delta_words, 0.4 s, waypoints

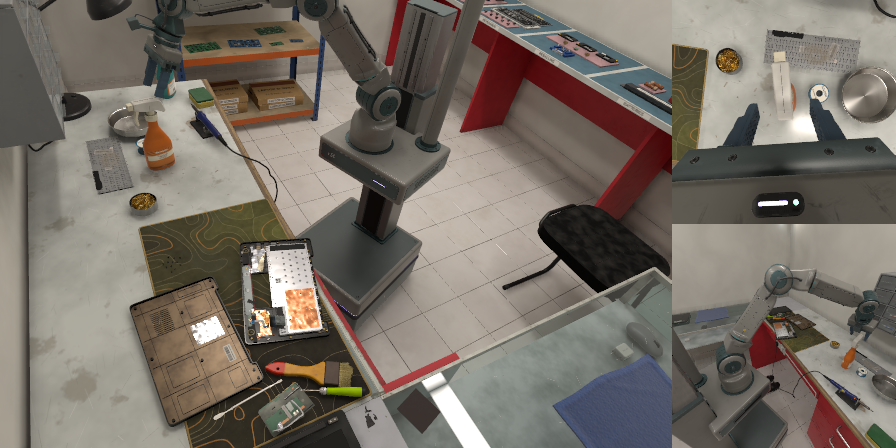R -425 601 1064, -33 90 -28, -65 0 76, 60. Base. Camera 1615, 8 71 70, 99 -12 0

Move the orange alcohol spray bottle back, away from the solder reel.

R left 8 down 25 near 7 close 13 B500500500
